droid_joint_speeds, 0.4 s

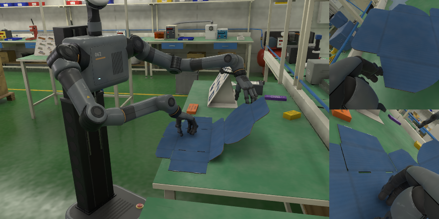R joints 43 18 -75 98 29 -50 24, 435 184 801, 4 6 -100, 41 91 7, 31, tips 17 23 124, 26 70 124, 6 71 124, -15 71 121. L joints 24 56 -5 79 76 -70 -34, 620 463 919, 3 0 -100, -84 54 -2, 96, tips 17 13 122, 29 -108 123, 6 -108 125, -18 -107 121. Torso joints 660. Base. Camera 1121 -921 1413, -56 75 -35, 81 59 -2

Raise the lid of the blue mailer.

[0.00, 0.00, 0.00, 0.00, 0.00, 0.00, 0.00, 0.66, 0.000, 0.000, 0.000, 0.000, 0.000, 0.000, 0.000, 0.000, 0.000, 0.000, 0.000, 0.000, -0.30, 0.21, 0.30, 0.50, 0.35, -0.35, -0.19, 0.00, 0.000, 0.000, 0.000, 0.001, 0.002, 0.001, 0.000, 0.000, 0.000, 0.000, 0.000, 0.000, 0.000, 0.000, 0.000, 0.000]
